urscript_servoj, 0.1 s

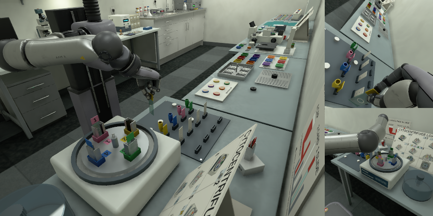R joints 107 65 79 94 -57 -63 -41, 509 -183 218, 1 5 -100, 41 91 5, 0, tips 13 33 104, 14 42 105, 5 38 53, -9 36 47. Torso joints 722. Base. Camera 854 -571 489, -52 67 -52, 81 59 -5
servoj([1.8641, 1.1302, 1.3853, 1.6476, -0.9969, -1.1007, -0.7236])
rq_move(255)
set_thumb([0.013, 0.033, 0.104])
set_index([0.014, 0.042, 0.105])
set_middle([0.005, 0.038, 0.053])
set_ring([-0.009, 0.036, 0.047])
set_torso([0.722])
set_base([0.000, 0.000, 0.0000])

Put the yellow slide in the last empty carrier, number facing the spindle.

servoj([1.8764, 1.1923, 1.4235, 1.5317, -0.8523, -1.3644, -1.0612])
set_thumb([0.014, 0.040, 0.102])
set_index([0.015, 0.035, 0.102])
set_ring([-0.008, 0.035, 0.047])
